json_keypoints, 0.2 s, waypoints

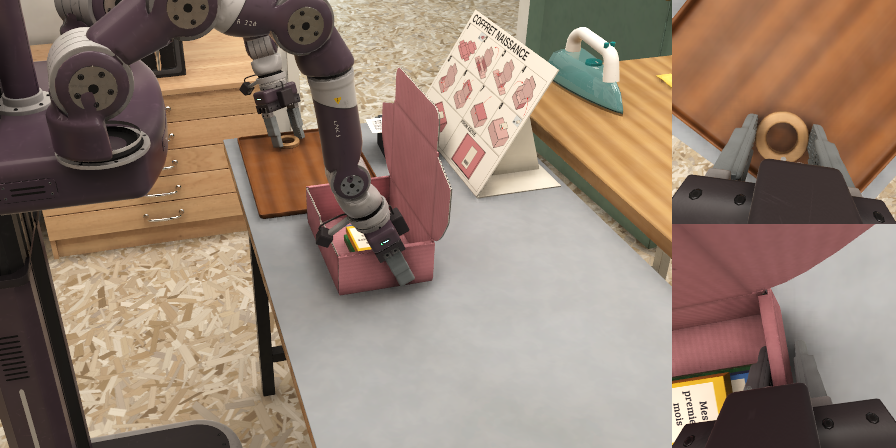R 518 -154 829, 43 0 -90, 1 -100 0, 24. L 431 453 822, 18 -30 -94, -87 -50 -1, 56. Base. Camera 147 -1266 1632, 19 83 -52, 97 -23 -2
{"right": {"points": [466.9, -153.6, 937.7, 517.9, -131.6, 829.1, 518.1, -175.8, 829.3]}, "left": {"points": [409.7, 489.1, 934.2, 398.0, 434.3, 821.5, 464.0, 472.3, 821.9]}, "base": [0.0, 0.0, 0.000]}

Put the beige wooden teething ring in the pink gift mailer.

{"right": {"points": [435.6, -162.5, 970.0, 506.3, -135.6, 874.3, 506.2, -179.8, 872.0]}, "left": {"points": [409.7, 489.5, 944.4, 402.4, 437.3, 831.6, 459.6, 470.3, 832.0]}}
